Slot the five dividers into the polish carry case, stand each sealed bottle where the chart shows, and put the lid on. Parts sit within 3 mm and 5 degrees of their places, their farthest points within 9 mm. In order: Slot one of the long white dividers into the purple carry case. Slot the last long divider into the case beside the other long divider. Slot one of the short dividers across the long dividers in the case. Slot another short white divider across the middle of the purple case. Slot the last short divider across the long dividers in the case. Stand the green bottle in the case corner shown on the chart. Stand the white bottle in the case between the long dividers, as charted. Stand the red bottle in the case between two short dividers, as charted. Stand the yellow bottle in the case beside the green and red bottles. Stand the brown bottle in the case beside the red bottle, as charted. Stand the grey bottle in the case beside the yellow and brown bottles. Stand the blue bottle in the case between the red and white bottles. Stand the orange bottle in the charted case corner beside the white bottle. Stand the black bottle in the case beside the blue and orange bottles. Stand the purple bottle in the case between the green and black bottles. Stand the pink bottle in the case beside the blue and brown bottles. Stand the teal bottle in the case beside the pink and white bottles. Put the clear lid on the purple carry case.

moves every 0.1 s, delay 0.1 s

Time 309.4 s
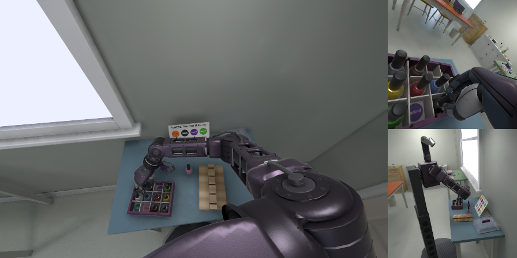C553 R450661298497600499426497432018t513525604i520555605m505556605r491535548l482534544e530605310

R499489499r500499504l500500503
R502485505r500500503
R506484515500502499500r500500502l501500501
R512487527500503499500l500500501
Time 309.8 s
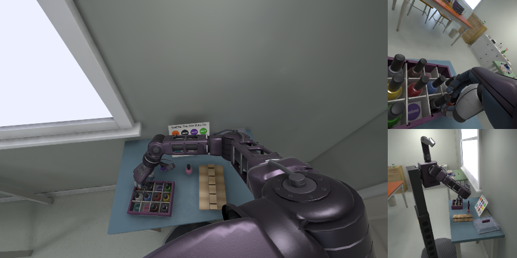C553 R450656300497600499426497433023t513522604i520558605m505557605r491534553l481534548e531604311

R516493537501504499500r500500502l500500501
R518499540501504498500l500500501
R516500537501504498500
R512500529500503498500
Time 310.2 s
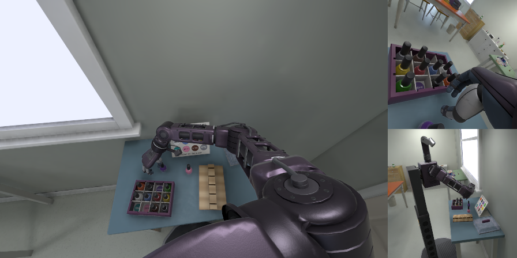C553 R457654314499600500422499437023t513522604i520558605m505557605r491534555l481534549e535600314

R508500520500502499500r500499500
R505500512e502495504
hold
hold
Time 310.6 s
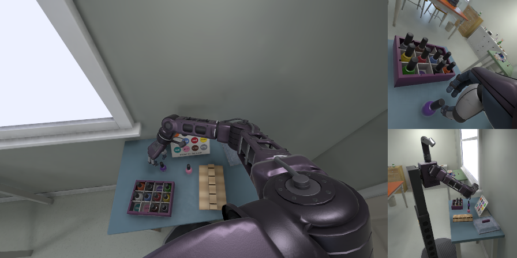C553 R460654322500600499421500439023t513522604i520558605m505557605r491534555l482534549e537597316

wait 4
R499500498
hold
hold
hold
R500504499
R501508498
